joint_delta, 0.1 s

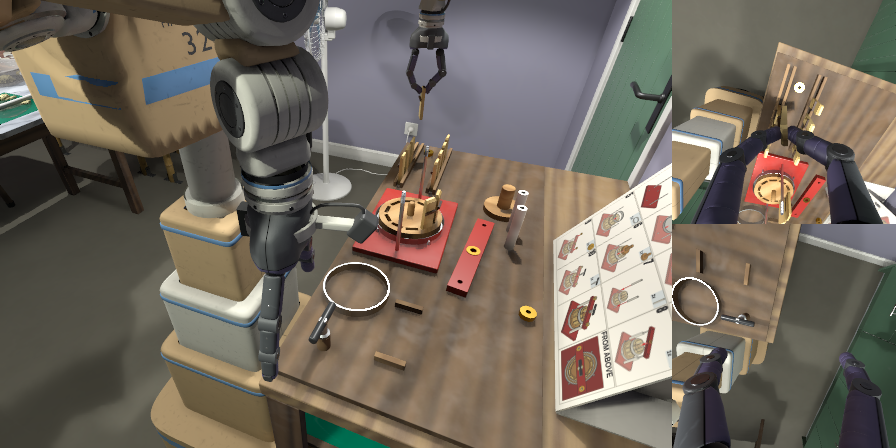R joints 114 47 -120 111 -73 11 -129, 363 -333 1052, 0 1 -100, 18 -98 -1, 126, tips 0 -75 146, 0 74 147. L joints 115 65 -123 101 -78 8 -38, 352 464 1041, 1 -1 -100, 95 32 1, 2, tips 0 10 145, 0 -9 146. Torso joints 621. Base. Camera 516 -590 1394, -29 74 -61, 93 36 0

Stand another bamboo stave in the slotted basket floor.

R501500500499499501499500t500500500 L549420483547505548740499t500483491i500526485 T499 B500500500
